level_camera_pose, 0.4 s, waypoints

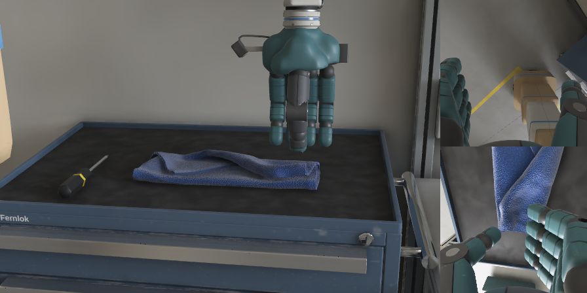R 126 324 1010, -2 99 -15, 18 15 97, 42, tips 0 -35 180, 43 32 183, 14 32 183, -14 32 183, -43 32 183. L -932 309 861, 0 100 0, 82 0 57, 156, tips 0 97 180, 43 -93 183, 14 -93 183, -14 -93 183, -43 -93 183. Camera 407, -1 32 95, 100 3 0
R531581502498599485518515597042t500500500i500500500m500500500r500500500l500500500 L267577465500600500582500557156t500500500i500500500m500500500r500500500l500500500

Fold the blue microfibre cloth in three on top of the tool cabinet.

R532576505498599485518515597043t500499500m500501500r500501500 L267577466500600500582500557156
